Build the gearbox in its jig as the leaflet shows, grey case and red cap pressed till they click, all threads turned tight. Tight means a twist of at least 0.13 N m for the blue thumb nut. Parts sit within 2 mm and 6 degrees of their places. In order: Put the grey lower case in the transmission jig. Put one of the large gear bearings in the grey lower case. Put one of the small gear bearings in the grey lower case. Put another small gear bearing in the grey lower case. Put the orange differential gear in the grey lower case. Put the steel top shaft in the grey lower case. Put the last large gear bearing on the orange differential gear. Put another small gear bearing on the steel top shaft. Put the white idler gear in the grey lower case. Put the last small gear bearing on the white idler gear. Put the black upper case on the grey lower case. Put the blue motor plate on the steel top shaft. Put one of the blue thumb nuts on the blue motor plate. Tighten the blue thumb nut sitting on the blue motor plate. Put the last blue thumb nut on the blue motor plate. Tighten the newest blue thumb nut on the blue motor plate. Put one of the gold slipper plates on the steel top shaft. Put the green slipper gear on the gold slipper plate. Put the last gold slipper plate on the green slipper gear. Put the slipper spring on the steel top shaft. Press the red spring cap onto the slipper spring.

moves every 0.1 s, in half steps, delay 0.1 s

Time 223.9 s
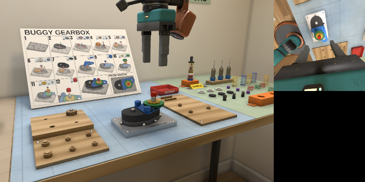C515 R512516392500600500454500589070

R501472498
hold
hold
hold
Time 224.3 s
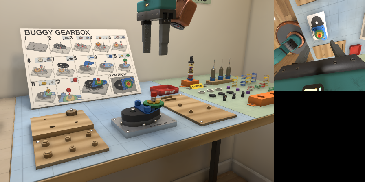C515 R512511392500600500454500589070

hold
hold
hold
hold
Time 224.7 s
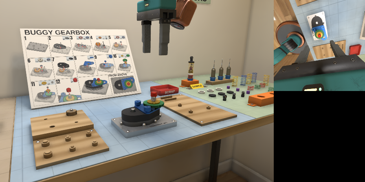C515 R512511392500600500454500589070

hold
hold
hold
hold
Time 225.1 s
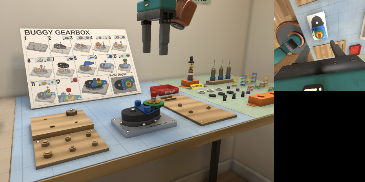C515 R512511392500600500454500589070

done
